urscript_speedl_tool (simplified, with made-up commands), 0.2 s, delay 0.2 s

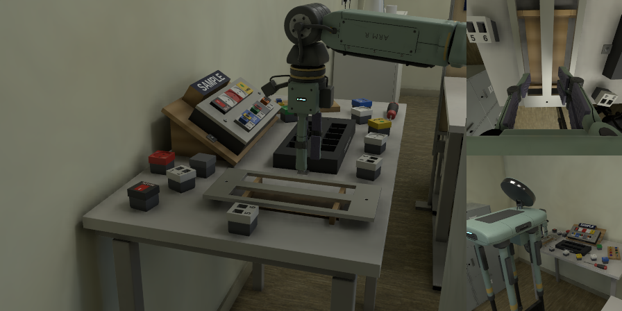R 133 356 950, 1 100 1, 36 -1 93, 50. Base. Camera 464, -1 35 94, 100 1 0

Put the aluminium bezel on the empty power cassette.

speedl(in_tool([0.000, -0.003, 0.010, 0.01, 0.01, -0.02]), a=5)
rq_move(149)
set_base([0.000, 0.000, 0.00])
